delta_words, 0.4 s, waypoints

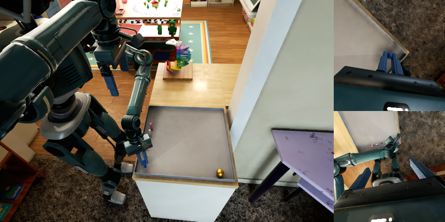R -157 332 444, 0 100 0, -10 0 -100, 110. L -137 751 384, 15 93 -34, -91 0 -42, 13. Base. Camera 801, -3 74 68, 100 4 0

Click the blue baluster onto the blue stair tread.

R right 0 L right 4 up 78 away 10 ccw 1 close 12 B500500500
